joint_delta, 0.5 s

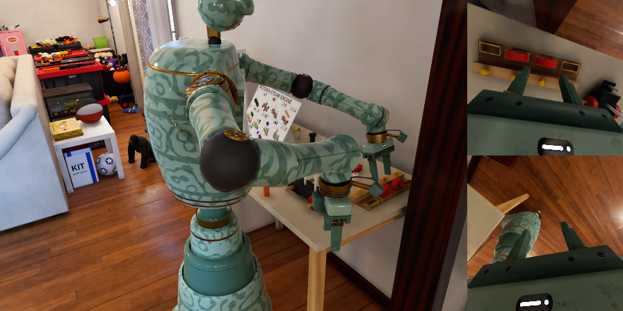R joints 111 85 -125 130 -127 87 -159, 320 -368 180, 0 1 -100, 0 -100 -1, 62. L joints 74 14 -86 57 97 -74 9, 593 72 91, 15 -20 -97, -82 -57 -1, 59. Torso joints 376. Base. Camera 145 -1036 711, -5 90 -43, 100 3 -6

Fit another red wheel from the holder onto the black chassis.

R500499500500499500501500 L472451507407485535442500 B500500500
